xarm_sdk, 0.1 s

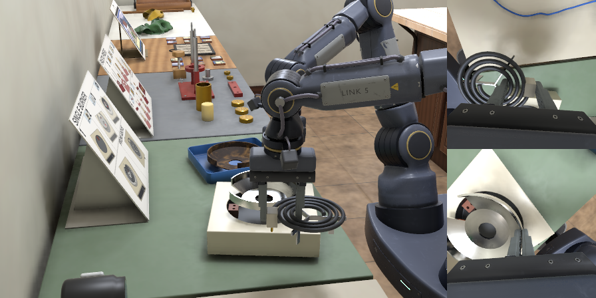R 384 -156 120, 0 0 -100, -77 -64 0, 2. L 474 102 164, 0 0 -100, 96 -28 0, 51. Base. Camera 750 929 653, -19 -90 -39, -98 21 -2
right.set_servo_cartesian([384.5, -156.0, 119.9, 179.9, 0.1, -50.4])
right.set_gripper_position(17)
left.set_servo_cartesian([473.9, 101.5, 163.8, -180.0, 0.1, 73.6])
left.set_gripper_position(394)
base.move(0.0, 0.0, 0.0)

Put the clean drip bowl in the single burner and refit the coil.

right.set_servo_cartesian([384.6, -157.4, 102.3, 180.1, 0.1, -50.4])
right.set_gripper_position(1)
left.set_servo_cartesian([473.9, 101.5, 164.3, -179.8, 0.1, 73.6])
left.set_gripper_position(318)
base.move(0.0, 0.1, 0.0)
